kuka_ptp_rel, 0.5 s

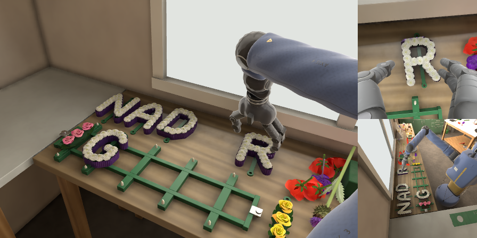R joints 135 46 -131 100 -73 10 -106, 844 -432 92, 30 -14 -94, -44 -90 -1, 111, tips 0 -68 176, 15 66 178, -15 66 178. Torso joints 451. Base. Camera 59 -315 683, 80 14 -58, 19 -98 2

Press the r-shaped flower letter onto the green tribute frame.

PTP_REL {A1 -0.91, A2 0.58, A3 -0.22, A4 0.16, A5 0.69, A6 -1.00, A7 -0.17}
GRIP(111.4)
